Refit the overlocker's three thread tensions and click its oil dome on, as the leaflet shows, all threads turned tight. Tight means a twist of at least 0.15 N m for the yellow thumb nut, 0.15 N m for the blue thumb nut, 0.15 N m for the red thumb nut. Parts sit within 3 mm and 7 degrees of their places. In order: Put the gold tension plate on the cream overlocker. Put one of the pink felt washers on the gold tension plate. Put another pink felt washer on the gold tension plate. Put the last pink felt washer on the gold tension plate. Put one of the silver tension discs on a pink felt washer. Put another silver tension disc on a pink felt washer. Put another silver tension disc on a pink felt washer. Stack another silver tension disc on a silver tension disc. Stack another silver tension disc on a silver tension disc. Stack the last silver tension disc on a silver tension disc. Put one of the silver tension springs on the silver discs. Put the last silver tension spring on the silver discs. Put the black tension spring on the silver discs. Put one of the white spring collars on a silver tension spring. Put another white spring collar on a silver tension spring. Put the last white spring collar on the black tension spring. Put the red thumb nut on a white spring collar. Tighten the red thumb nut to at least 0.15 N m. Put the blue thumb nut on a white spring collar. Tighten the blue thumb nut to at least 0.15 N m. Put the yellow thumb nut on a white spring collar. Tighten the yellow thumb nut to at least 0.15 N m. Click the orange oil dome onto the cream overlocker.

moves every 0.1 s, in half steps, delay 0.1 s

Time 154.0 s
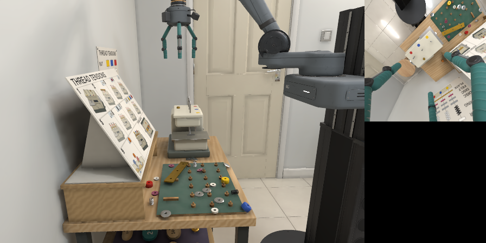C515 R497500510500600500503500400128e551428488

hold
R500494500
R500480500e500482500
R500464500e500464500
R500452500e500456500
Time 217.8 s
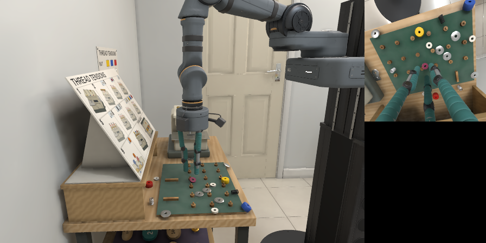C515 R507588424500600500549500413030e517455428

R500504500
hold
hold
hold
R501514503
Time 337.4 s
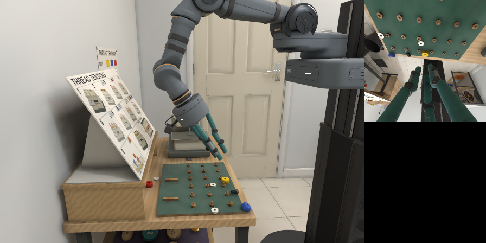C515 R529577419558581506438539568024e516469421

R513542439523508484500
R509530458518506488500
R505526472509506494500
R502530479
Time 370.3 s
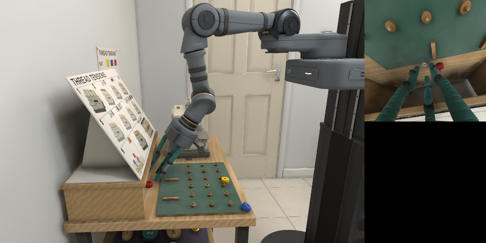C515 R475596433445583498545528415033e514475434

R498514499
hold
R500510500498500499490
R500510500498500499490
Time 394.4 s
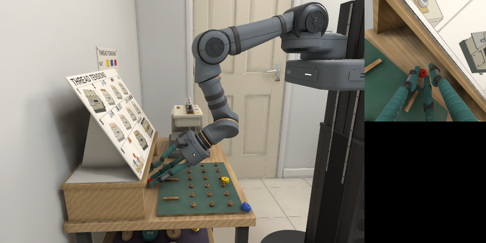C515 R476592422419559497441419498030e520490422

R565468529
R558488556
R546508575
R535522577499500502504
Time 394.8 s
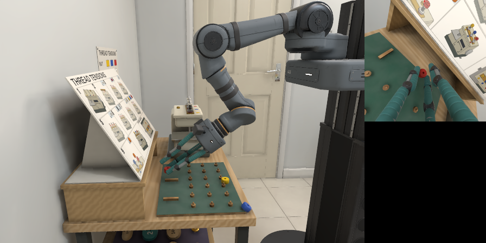C515 R489586430419559498441419498029e519492435

R521532555
R511536527
R506532509
R502522501
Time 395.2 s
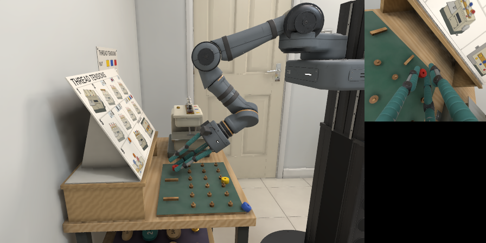C515 R493593440419558497442419499030e520501447

hold
hold
R500502500501500498490
hold
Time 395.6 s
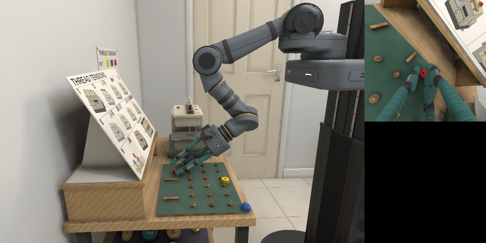C515 R494595440419559497441419498030e520502447

R500502500500500500500
hold
R500500500500500500504
hold
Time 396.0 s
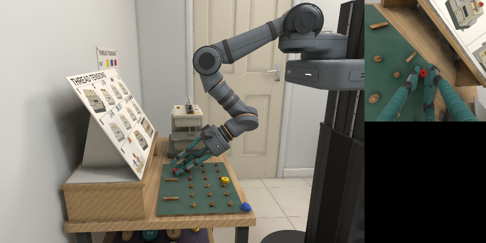C515 R494595440419558497442419498029e521502447

hold
hold
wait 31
R500502500500500500510
hold
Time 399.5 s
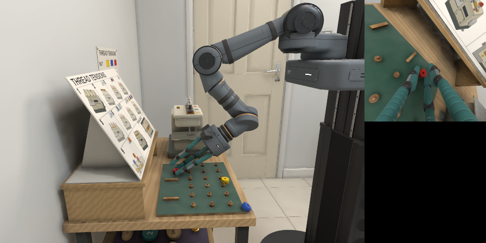C515 R494595440419558498442419498031e521502447

hold
hold
R500502500
R500490500
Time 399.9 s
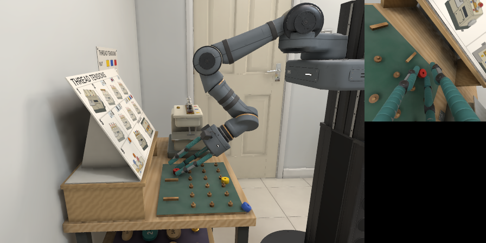C515 R494595440419558498442419498039e521502447

R500474500
R499464502504498498500
R499464502509492494496
R497474501523480487500
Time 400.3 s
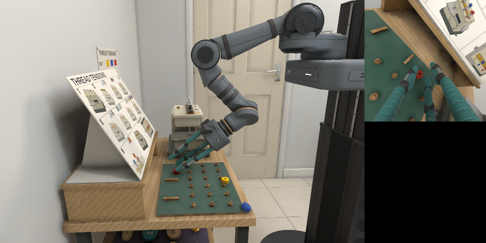C515 R494588440420560497440420494039e518495447

R497488501542466478500
R498498499551454471500
R501500498550450469500
R502498501547446466500
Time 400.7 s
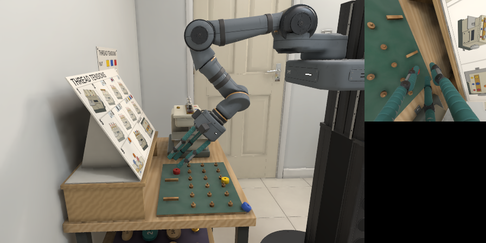C515 R493587440434575498435442450036e512479442

R502498501544444467500
R500498500540442466500
R500498500537438467500
R502498501532436466500
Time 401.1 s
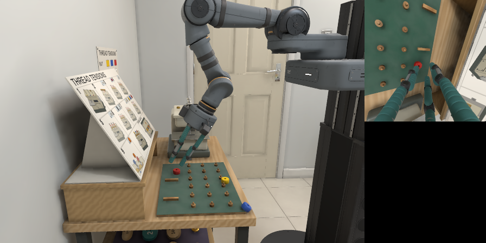C515 R493586440455589498457477413036e513462440

R502500501528436466500
R503500499522434467500
R504500501520432467500
R503500502513446473500
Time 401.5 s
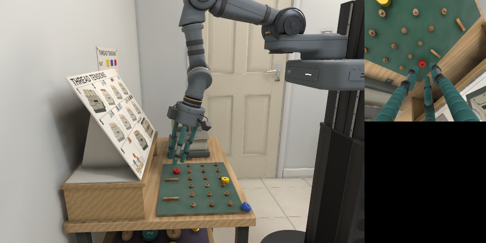C515 R493586440479598499502500400036e514454442

R503500499507466483500
R503500499503478488500
R502502501502480489500
R501502498501480491500e504504493
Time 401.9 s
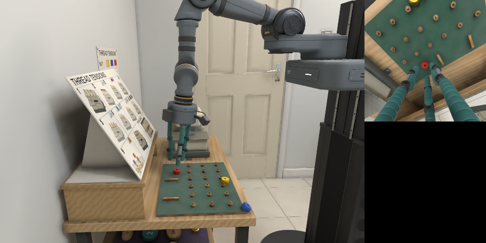C515 R494586440490599499523502403036e514454443

R501500498501480491500e512508486
R501500498504480491500
R503502502504482491500
R498504506501480491500
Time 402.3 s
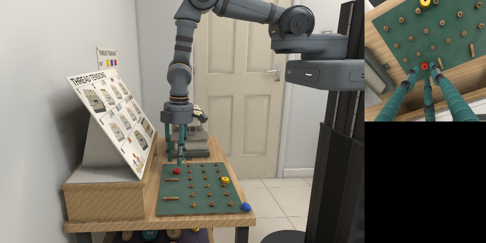C515 R494586440497600500538501407036e515456441

R496508502500484493500
R497510498
R499508497
R500506500
